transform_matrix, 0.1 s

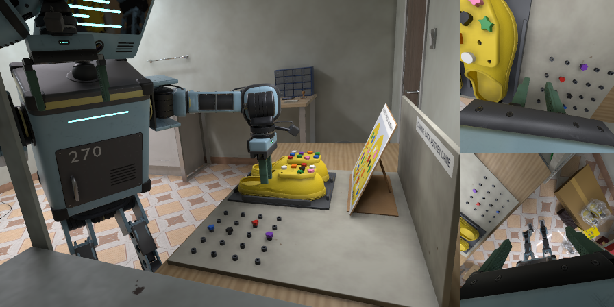R 419 -107 407, 0 0 -100, 0 -100 0, 110. L 503 326 126, 1 0 -100, 48 -88 0, 32. Base. Camera 1091 -239 440, -77 58 -28, 62 78 -10
right matrix: 1.000 0.000 0.003 0.419 0.000 -1.000 -0.001 -0.107 0.003 0.001 -1.000 0.407; gripper: 0.110
left matrix: 0.875 0.483 0.009 0.503 0.483 -0.875 0.001 0.326 0.008 0.003 -1.000 0.126; gripper: 0.032
base: 0.000 0.000 0.000

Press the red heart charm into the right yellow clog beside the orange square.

right matrix: 1.000 0.000 0.003 0.419 0.000 -1.000 0.000 -0.107 0.003 0.000 -1.000 0.408
left matrix: 0.875 0.483 0.009 0.518 0.483 -0.875 -0.008 0.281 0.004 0.011 -1.000 0.105
